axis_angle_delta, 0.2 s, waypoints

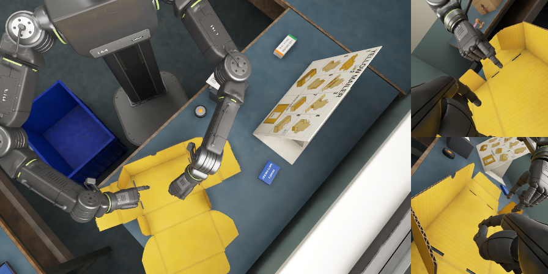R 553 -172 61, 0 3 -100, 14 99 2, 0, tips 27 66 79, 25 93 102, 4 34 53, -9 31 49, -19 31 45. L 602 -11 96, 11 -3 -99, -17 98 -5, 33, tips 13 -8 105, 13 -71 106, 5 -37 63, -8 -34 55, -18 -33 50. Base. Camera 704 27 1045, -24 11 -96, 41 91 1

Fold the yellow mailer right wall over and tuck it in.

right position: 0.0 0.0 0.0; rotation: -0.18 -0.11 -0.98 0.1; thumb: 0.0 0.0 0.0; index: 0.0 0.1 -0.1; middle: 0.0 0.0 0.0; ring: 0.0 0.0 0.0; little: 0.0 0.0 0.0
left position: 1.2 3.4 1.6; rotation: -0.17 -0.79 -0.59 2.3; gripper: 3.3; thumb: 0.0 0.0 0.0; index: 0.0 0.0 0.0; middle: 0.0 0.0 0.0; ring: -0.1 0.0 0.0; little: 0.0 0.0 0.0
base: 0.0 0.0 0.0
